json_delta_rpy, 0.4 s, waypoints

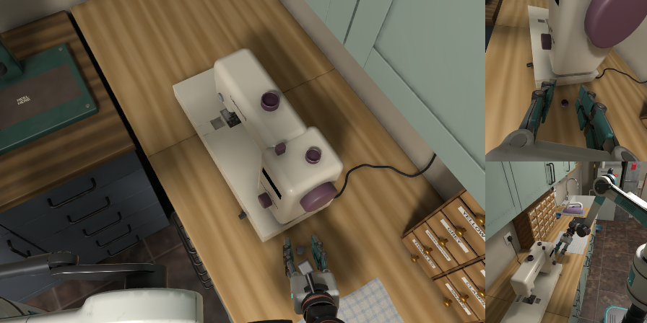R 681 -95 94, 35 72 -60, 91 -41 4, 48. Camera 444 -221 1016, 22 37 -90, 87 -49 1

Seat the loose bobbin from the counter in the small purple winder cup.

{"arm": {"position": {"x": 16.0, "y": 9.2, "z": -4.8}, "rotation": {"roll": 4.1, "pitch": 1.0, "yaw": -7.8}}}
